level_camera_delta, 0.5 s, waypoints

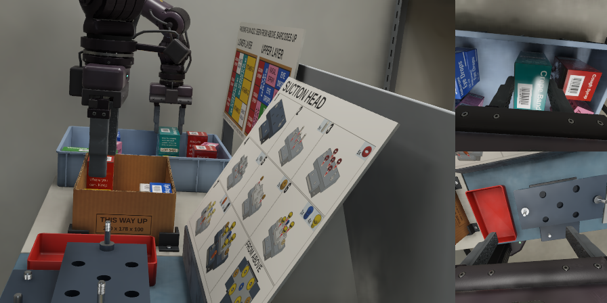R -146 189 761, 0 100 0, 8 0 -100, 110. L -133 304 1587, 0 100 1, 99 0 16, 52. Base. Camera 409, 2 22 98, 100 -9 0

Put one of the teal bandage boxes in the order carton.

R500500500 L498444489500507500494
